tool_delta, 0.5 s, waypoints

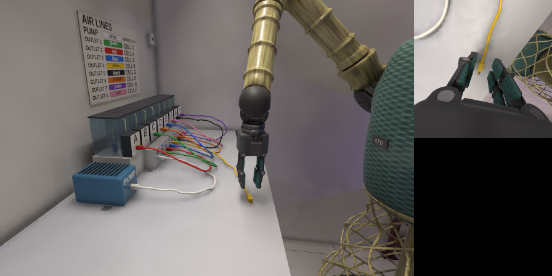R 129 318 629, 0 100 0, 100 0 4, 34. Base. Camera 379, 0 29 96, 100 -1 0

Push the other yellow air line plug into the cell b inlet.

R500498545500500499493
